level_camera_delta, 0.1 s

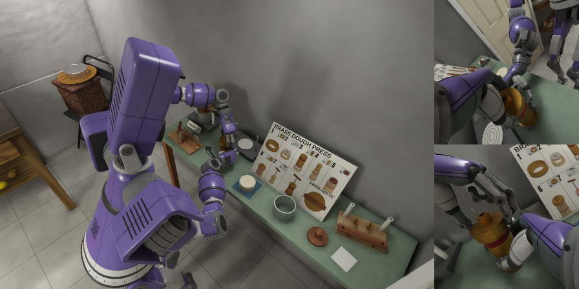R 34 954 900, -13 53 84, 99 0 15, 54, tips 15 13 124, 23 82 125, 6 82 125, -10 43 56. L 35 881 904, 1 100 0, -38 0 92, 64, tips 16 -5 125, 24 -85 125, 6 -84 125, -10 -43 55. Base. Camera 1854, -1 71 70, 100 1 0

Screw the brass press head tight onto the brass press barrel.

R500500500500500500485t501538490i498480497m500480495r500499500 L498500501500559501485t501480499i499512499m500513498r500500500 B500500500
